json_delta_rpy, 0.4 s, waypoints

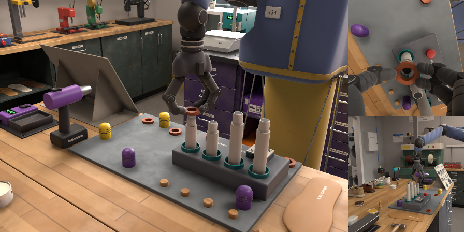R 727 -31 1060, -1 0 -100, -91 42 1, 34, tips 0 -29 158, 15 28 160, -15 28 160. Base. Camera 1459 473 1428, -73 -56 -39, -61 79 0

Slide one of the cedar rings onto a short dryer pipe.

{"arm": {"position": {"x": 0.1, "y": 0.0, "z": -12.0}, "rotation": {"roll": 0.4, "pitch": -0.3, "yaw": 0.5}, "grip": 0.13, "thumb": {"thumb_x": 0.0, "thumb_y": 18.5, "thumb_z": -8.7}, "index": {"index_x": 0.0, "index_y": -16.0, "index_z": -6.5}, "middle": {"middle_x": 0.0, "middle_y": -16.0, "middle_z": -6.7}}}
